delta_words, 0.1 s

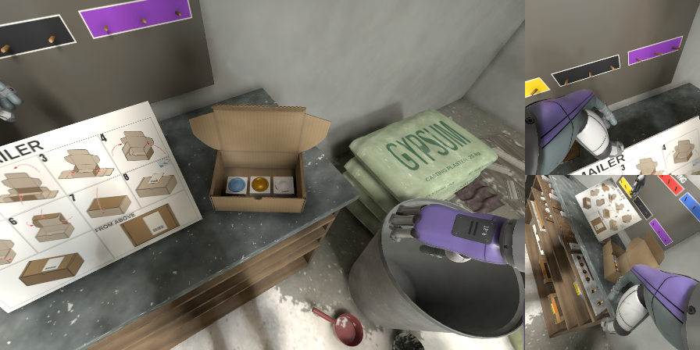R 268 415 151, 6 97 24, -86 -7 50, 33, tips 15 23 124, 21 71 125, 4 71 125, -12 71 121. L -409 243 310, 37 93 7, 48 -13 -87, 33, tips 15 -24 124, 21 -71 125, 4 -73 125, -12 -71 121. Base. Head -2 54. Camera 560, 0 81 58, 100 0 0

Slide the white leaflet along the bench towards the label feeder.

R right 0 tipaway 0 close 1t500500500i500500500m500500500r500500500 L left 7 down 17 near 11 tipnear 1 ccw 1 close 7t500492498i500504499m500502499r500501500 B500500500
